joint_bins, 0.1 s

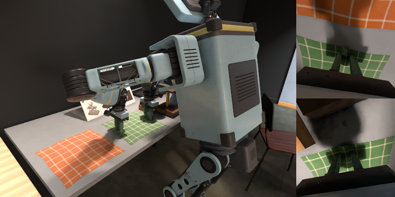R joints 109 -10 -124 91 -90 56 7, 345 91 13, 0 1 -100, -100 -8 0, 32. L joints 85 69 -101 126 -118 69 -22, 324 313 13, 0 0 -100, 100 8 0, 25. Torso joints 467. Base. Camera -418 752 531, 71 -61 -36, -64 -77 4

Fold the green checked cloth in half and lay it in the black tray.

128 128 128 128 128 128 128 57 128 128 128 128 128 128 128 42 128 128 128 128
